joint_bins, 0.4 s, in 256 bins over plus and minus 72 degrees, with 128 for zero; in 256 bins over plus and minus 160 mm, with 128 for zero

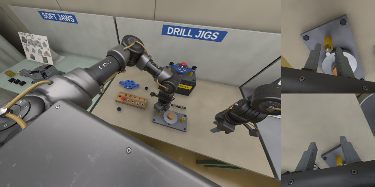R joints 99 38 -119 117 -67 -4 88, 452 -274 162, 0 -1 -100, -98 20 0, 48. L joints 88 3 -117 99 -63 -6 68, 442 40 92, 0 -1 -100, 89 -45 0, 30. Torso joints 824. Base. Head 27 54. Camera 115 31 710, 52 27 -81, 45 -89 0

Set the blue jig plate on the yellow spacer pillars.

122 104 133 111 128 131 137 111 134 143 129 123 127 136 119 111 127 128 128 128 128 128
